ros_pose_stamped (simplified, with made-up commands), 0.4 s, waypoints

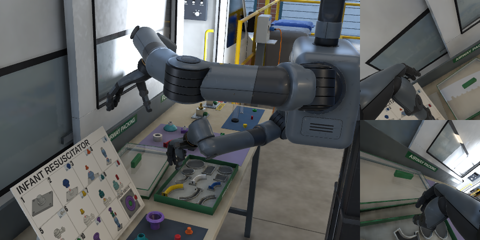R 494 -171 910, 10 -8 -99, 69 -71 12, 18, tips 17 30 124, 25 64 125, 6 64 125, -13 40 66. L 607 -8 1181, 0 0 -100, -100 0 0, 96, tips 17 13 122, 29 -106 123, 6 -107 125, -18 -107 121. Camera 185 1162 1624, 20 -91 -37, -97 -23 3
right_pose: {position: {x: 0.4936, y: -0.1713, z: 0.9102}, orientation: {x: 0.925, y: 0.375, z: 0.031, w: 0.054}}
right_gripper: {position: 0.0183}
right_thumb: {thumb_x: 0.0168, thumb_y: 0.0295, thumb_z: 0.1237}
right_index: {index_x: 0.0251, index_y: 0.0643, index_z: 0.1251}
right_middle: {middle_x: 0.0056, middle_y: 0.0644, middle_z: 0.1245}
right_ring: {ring_x: -0.0131, ring_y: 0.0402, ring_z: 0.0665}
left_pose: {position: {x: 0.6067, y: -0.0083, z: 1.1807}, orientation: {x: 0.707, y: -0.707, z: 0.000, w: 0.000}}
left_gripper: {position: 0.0960}
left_thumb: {thumb_x: 0.0169, thumb_y: 0.0126, thumb_z: 0.1220}
left_index: {index_x: 0.0291, index_y: -0.1060, index_z: 0.1235}
left_middle: {middle_x: 0.0056, middle_y: -0.1069, middle_z: 0.1246}
left_ring: {ring_x: -0.0180, ring_y: -0.1070, ring_z: 0.1210}

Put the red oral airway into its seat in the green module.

right_pose: {position: {x: 0.5212, y: -0.3292, z: 0.9112}, orientation: {x: 0.964, y: 0.259, z: 0.019, w: 0.061}}
right_thumb: {thumb_x: 0.0172, thumb_y: 0.0289, thumb_z: 0.1237}
right_index: {index_x: 0.0254, index_y: 0.0643, index_z: 0.1251}
right_middle: {middle_x: 0.0056, middle_y: 0.0643, middle_z: 0.1245}
right_ring: {ring_x: -0.0131, ring_y: 0.0401, ring_z: 0.0663}
left_pose: {position: {x: 0.6064, y: -0.0079, z: 1.1810}, orientation: {x: 0.707, y: -0.707, z: 0.000, w: 0.000}}
